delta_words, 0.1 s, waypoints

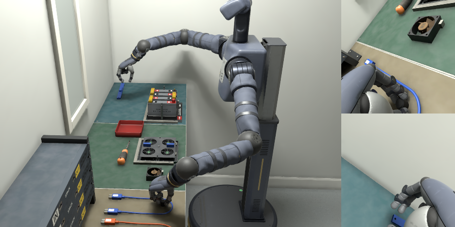R -252 723 1882, 0 100 0, -100 0 3, 26, tips 15 27 124, 24 67 126, 7 67 125, -10 40 66, -21 39 59. L -24 856 1000, 0 100 0, 84 0 -54, 12, tips 15 -32 125, 24 -58 126, 6 -61 125, -10 -40 66, -22 -39 59. Base. Camera 874, 0 45 90, 100 0 0

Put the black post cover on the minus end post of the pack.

R right 0 tipleft 1 open 1t500500500i500500500m500501500r500499500l500500500 L right 0 close 12t501492498i499506499m500501500r500500500l501500499 B500500500
